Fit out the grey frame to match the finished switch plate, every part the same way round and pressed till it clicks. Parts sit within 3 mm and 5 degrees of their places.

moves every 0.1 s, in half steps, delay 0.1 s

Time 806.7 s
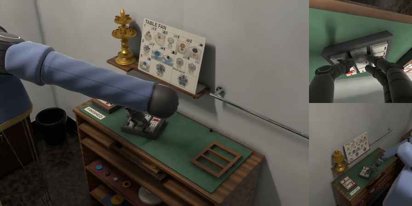C535 R478792628517585550422480560030t500473676i515526679m485525678e501666493

R492470509479498511500
R486476515465498518500
R483480520457498523500
R483488520455498524500e512472632
R481502516452498524500
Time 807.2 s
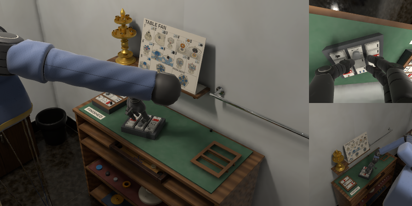C535 R476787630505595532423483562031t500473676i515526679m485525678e503662508

R483514513461498518500
R489522507
R496526500
R496530495
R494532499499500502500t500498502
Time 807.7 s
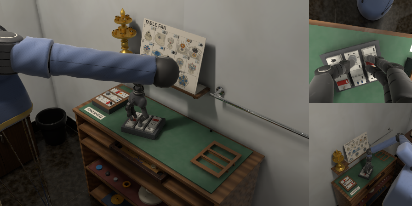C535 R473790632493600507424490565029t500474675i515526679m485525678e503660530

hold
R491524504t500495504
R492512502t500495505
R492498502t500494505
R493488500
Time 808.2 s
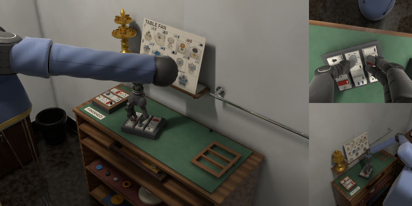C535 R473790632494600505424493565029t500475675i515526679m485525678e503660533

R494486499
R495488497
Rt500501498
Rt500502498
Rt500502498
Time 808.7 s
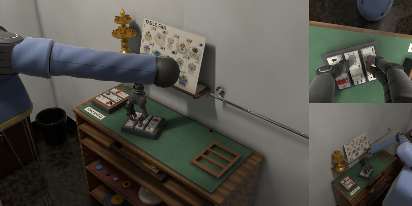C535 R472788632492600506424490565033t500470678i515526679m485525678e503660531

R502490501t500502499i500499499
R508476498
R529472487506500499500e507478466
R563478473511500497500
R589486463515502495500
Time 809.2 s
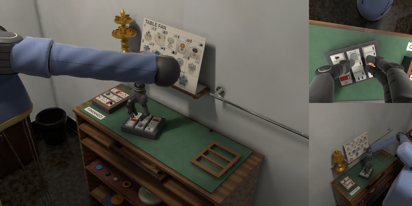C535 R476784631493599508424489564030t500473676i515525678m485525678e504657527

R603494458519502495500
R607498456523502493500
R607500456524502491500e491492389
R609498457528502489500e486494393
R608498459530502490500e481502394
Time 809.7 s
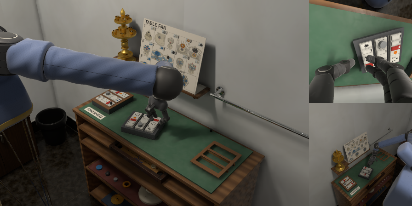C535 R507783620499596528424481562030t500473676i515525678m485525678e503654494

R608498454532502489500e478504399
R607498456532502489500e476506413
R607500456532502489500e477508427
R612500456533502488500e478510437
R610500455532502489500e482514453
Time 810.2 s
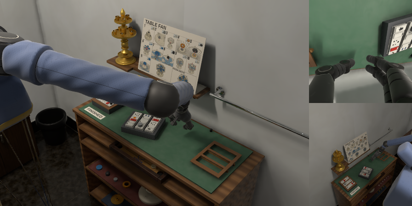C535 R535783609506586551423472557030t500473676i515525678m485525678e499654475

R607500456531502491500e486520470
R609506469530502490500e491530492
R604518487528502489500e497544520
R584532517525502490500e506560551
R548546551521502492500
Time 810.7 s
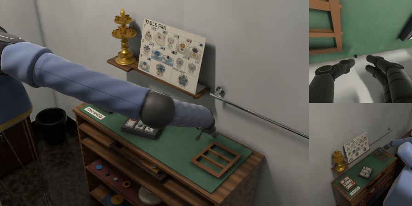C535 R569786601514566573421463549030t500473676i515525678m485525678e496662473

R520548566515504495500
R509540562512504496500
R502528546508502495500
R499518532
R499510521
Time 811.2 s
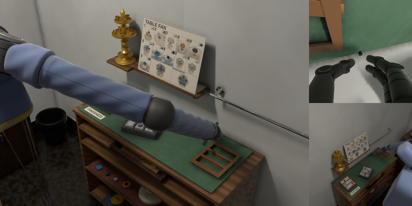C535 R575796615517558580420461545030t500473676i515525678m485525678e497675486

R497504512
R498500503
R497498501
hold
hold
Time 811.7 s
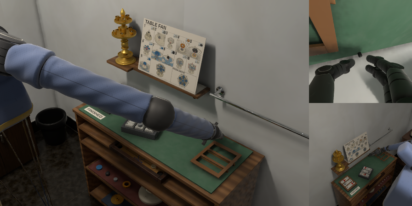C535 R575798617517557580420461545030t500473676i515525678m485525678e497677488

hold
R500504512t500505500i500496500m500495500
R502512523
R505520534i500496500m500495500
R507522535i500499500m500498500
R504516528t500506498i500496499m500496498
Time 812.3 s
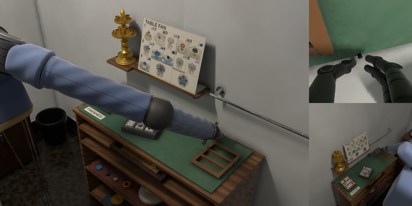C535 R576801622517557580420461545021t500477676i515522678m485521678e497680493

R501508517t500502500i500499500m500498500
R497502508t500506499i500495499m500495499
Rt500497502i500500501m500501501
Rt500496502
Rt500494502
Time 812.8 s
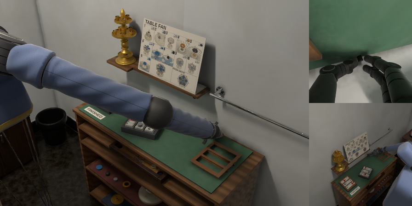C535 R577804626517557580420461545012t500483675i515518677m485517677e496683499

Rt500501501i500497500m500496500
Rt500504501i500495500
Ri500495500m500495500
R496498500502500501500t500505500i500495500m500495500
Rt500501500i500499500m500495500
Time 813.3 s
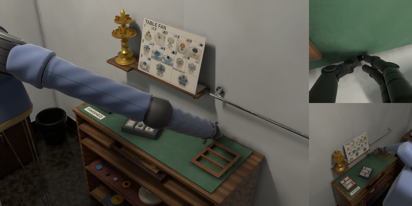C535 R578804626518557580420461545008t500484677i515516678m485515678e496683499

Rm500495500
Ri500500499m500495500
Rt500503499i500497499m500499500
Rt500507497i500494498m500498498
Rt500510495i500491497m500496497
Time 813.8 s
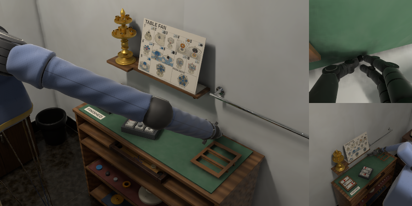C535 R577804626517557581420460545004t500485677i515516678m485509678e496684499

Rt500510496i500491497
Rt500506498i500492498m500499500
Rt500502500i500494498m500502501
hold
R497494498m500502501
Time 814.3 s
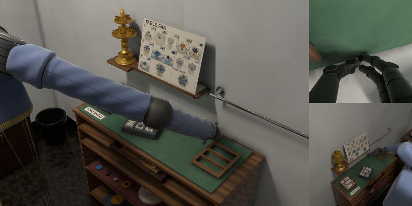C535 R577804626517557581420460545001t500488676i515516679m485506676e496684498

R494486487
R492476471
R488458448
R480444429500500500500e501454430
R472434417500502500500t500504498e497442414
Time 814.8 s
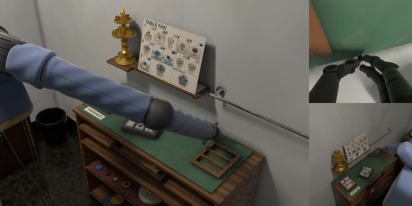C535 R576799617518557580420461546002t500487677i515516678m485508677e496676485

R459432423t500505498i500493498m500499500
R432444458500500500500t500506497i500492497m500498499
R407460499500500500500t500506497i500491497
R394478535502502501500t500507497m500498499
R395492552t500506498e499506502
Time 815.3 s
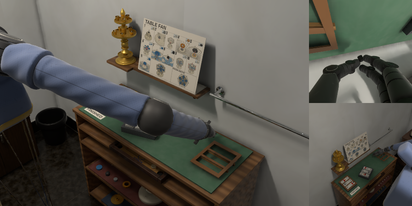C535 R561785606520557580421461547001t500488676i515516678m485506676e494665468

R396498562t500505498i500492497m500501500e504510517
R398496562500500500500t500502500i500494498m500502501e505512519
R399496560500502500500t500502499
R398496559
R397496561502502501500m500501500
